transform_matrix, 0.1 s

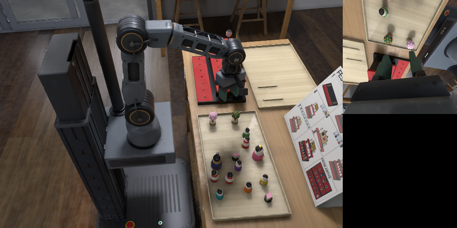R 402 4 190, 0 1 -100, -92 -40 0, 43. Base. Camera 175 -831 962, 0 70 -72, 100 -6 -6
matrix: 0.403 -0.915 -0.004 0.402 -0.915 -0.403 0.006 0.004 -0.007 0.001 -1.000 0.190; gripper: 0.043
base: 0.000 0.000 0.000

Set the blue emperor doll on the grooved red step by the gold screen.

matrix: 0.109 -0.994 -0.006 0.382 -0.994 -0.109 -0.001 -0.053 0.001 0.006 -1.000 0.172
